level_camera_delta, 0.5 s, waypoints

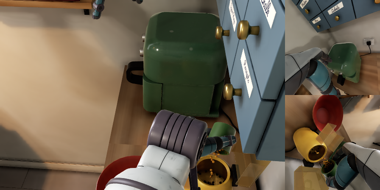R 169 592 471, 82 41 40, -57 60 56, 49, tips 21 24 153, 29 95 154, 5 91 154. L -74 428 822, 0 100 0, -77 0 -64, 119, tips 21 13 152, 30 -130 154, 6 -130 154. Camera 879, -1 69 73, 100 1 0

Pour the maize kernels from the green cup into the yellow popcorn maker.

R497503496516498501485t504540488i500474494m501485496 L500500500
